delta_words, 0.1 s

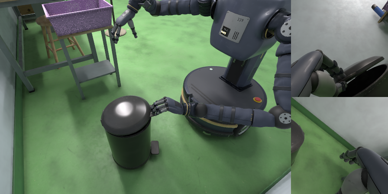R -110 381 853, 0 100 0, -87 0 -49, 96, tips 15 -12 123, 21 106 124, 4 106 125, -13 107 122, -28 104 102. L 31 600 544, -87 49 0, 49 87 0, 3, tips 15 -35 124, 21 -52 125, 4 -53 125, -12 -51 122, -27 -50 109. Camera 995, -1 69 72, 100 2 0

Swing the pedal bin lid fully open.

R right 0 L left 14 up 50 near 1 tipright 2 close 3t501489496i499506498m500500500r500503499l500500500
